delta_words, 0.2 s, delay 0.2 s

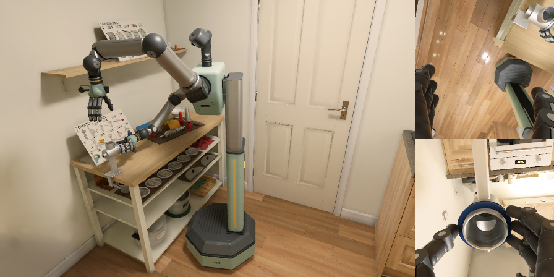R -615 736 1497, -51 3 -86, 86 0 -51, 71, tips 0 -45 145, 23 37 146, 0 43 147, -23 37 146. L -530 398 1203, 0 100 0, 17 0 99, 126, tips 0 76 145, 23 -74 147, 0 -74 147, -23 -74 147. Base. Camera 886, -2 42 91, 100 5 0

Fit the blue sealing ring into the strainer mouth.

R left 1 down 1 near 3 tipaway 0 close 15t500508499i500497500m500490499r500497500 L right 0 tipaway 0 B500500500
